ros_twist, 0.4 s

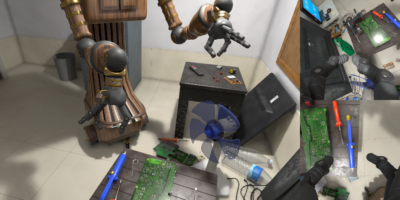R 587 -241 250, 23 -24 -94, -71 -70 0, 62, tips 0 -41 145, 23 101 131, 0 39 146, -23 101 131. L 624 181 467, 54 -57 -62, -84 -27 -48, 5, tips 0 13 145, 23 -102 129, 0 -10 147, -23 -102 129. Camera 1121 -414 685, -73 45 -51, 51 86 3

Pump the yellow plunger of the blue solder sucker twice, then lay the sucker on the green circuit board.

right_twist: {linear: {x: 0.000, y: 0.000, z: -0.014}, angular: {x: 0.00, y: 0.00, z: 0.00}}
right_gripper: {position: 0.062}
right_thumb: {thumb_x: 0.000, thumb_y: 0.000, thumb_z: 0.000}
right_index: {index_x: 0.000, index_y: 0.000, index_z: 0.000}
right_middle: {middle_x: 0.000, middle_y: 0.000, middle_z: 0.000}
right_ring: {ring_x: 0.000, ring_y: 0.000, ring_z: 0.000}
left_twist: {linear: {x: 0.001, y: 0.000, z: -0.016}, angular: {x: 0.00, y: 0.00, z: 0.00}}
left_gripper: {position: 0.006}
left_thumb: {thumb_x: 0.000, thumb_y: 0.000, thumb_z: 0.000}
left_index: {index_x: 0.000, index_y: 0.000, index_z: 0.000}
left_middle: {middle_x: 0.000, middle_y: 0.000, middle_z: 0.000}
left_ring: {ring_x: 0.000, ring_y: 0.000, ring_z: 0.000}
